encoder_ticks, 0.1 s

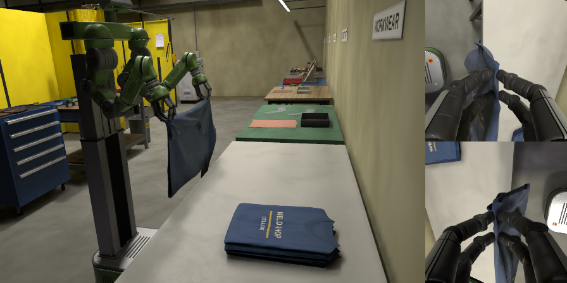R joints 19 -34 78 94 120 158 -83, 441 -285 1160, 38 1 -93, -93 -1 -38, 0, tips 18 -7 147, 18 8 148, -18 9 147, -18 -7 148. L joints 20 -37 83 90 125 152 -78, 441 297 1161, 38 1 -93, 93 1 38, 0, tips 17 6 148, 18 -10 149, -18 -7 148, -18 10 148. Torso joints 842. Base. Camera 1021 -1572 1448, -27 92 -28, 96 27 -5
2259,1657,2938,3114,3408,3843,1105,0,18,-7,147,18,8,148,-18,9,147,-18,-7,148,2278,1625,2987,3075,3466,3773,1160,0,17,6,148,18,-10,149,-18,-7,148,-18,10,148,842,0,0,2048

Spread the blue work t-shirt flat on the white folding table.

2260,1657,2938,3114,3408,3844,1105,0,18,19,132,18,-30,122,-18,-28,123,-18,30,122,2278,1624,2987,3076,3466,3773,1161,0,19,-22,130,18,31,121,-18,32,121,-18,-29,122,842,0,0,2048
